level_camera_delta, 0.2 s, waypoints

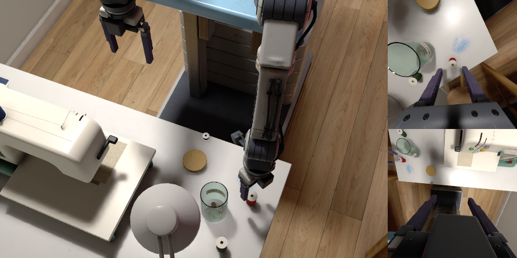R -176 780 664, 0 100 0, -92 0 39, 80. L 108 1057 435, 0 100 0, 80 0 60, 50. Camera 1150, -4 86 50, 100 4 0

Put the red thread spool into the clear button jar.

R500500500 L500536502
